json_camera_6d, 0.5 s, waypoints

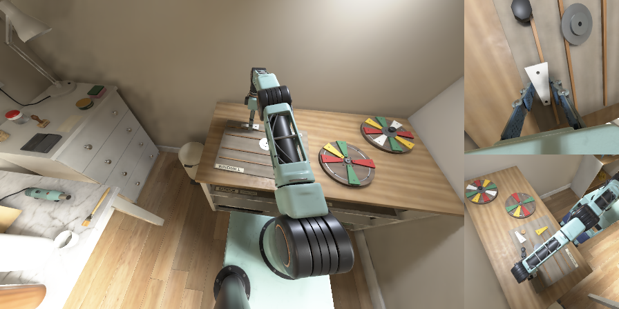R 115 -184 938, -3 69 73, -18 71 -68, 39. Base. Camera 1507, 0 -54 -84
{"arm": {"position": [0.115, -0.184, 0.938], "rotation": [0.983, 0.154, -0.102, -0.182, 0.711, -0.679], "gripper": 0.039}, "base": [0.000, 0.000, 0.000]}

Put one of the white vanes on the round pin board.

{"arm": {"position": [0.118, -0.196, 0.918], "rotation": [0.983, 0.154, -0.102, -0.182, 0.711, -0.679], "gripper": 0.031}, "base": [0.000, 0.000, 0.000]}
